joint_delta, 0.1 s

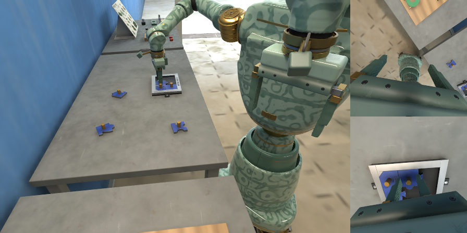R joints 75 119 -88 122 -112 77 13, 242 -541 39, 1 0 -100, -52 -86 -1, 38. L joints 128 30 -95 92 155 -120 104, 501 131 277, 0 0 -100, 0 -100 0, 110. Torso joints 253. Base. Camera 864 218 516, -55 -59 -59, -71 71 -4

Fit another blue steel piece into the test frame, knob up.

R508511521508503532484500 L501500500500501500500500 B500500500
